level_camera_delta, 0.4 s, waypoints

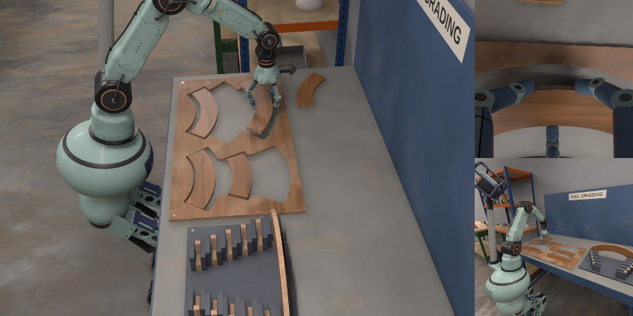R 53 1075 1575, 0 100 0, -43 0 -90, 66, tips 0 -36 146, 32 19 146, -44 23 147. Base. Camera 1115, -3 65 76, 100 5 0

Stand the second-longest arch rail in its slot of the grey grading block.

R498452458503499497485t499507498i490503498m521487496
